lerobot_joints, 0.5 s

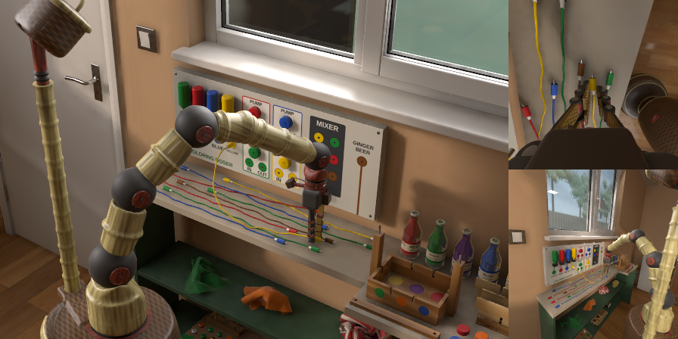R joints 5 20 22 80 0 58 52, 665 -57 31, 1 -1 -100, -84 -55 0, 13. Torso joints 12. Base. Camera -513 -1530 1346, 47 73 -50, 84 -54 0
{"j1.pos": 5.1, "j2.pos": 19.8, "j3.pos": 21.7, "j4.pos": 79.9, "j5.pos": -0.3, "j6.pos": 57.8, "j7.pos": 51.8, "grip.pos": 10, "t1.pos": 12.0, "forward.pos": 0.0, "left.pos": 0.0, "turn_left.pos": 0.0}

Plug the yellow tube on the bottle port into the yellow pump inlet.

{"j1.pos": 1.3, "j2.pos": 13.7, "j3.pos": 18.8, "j4.pos": 80.7, "j5.pos": -2.0, "j6.pos": 62.3, "j7.pos": 41.4, "grip.pos": 9, "t1.pos": 12.2, "forward.pos": 0.0, "left.pos": 0.0, "turn_left.pos": 0.0}
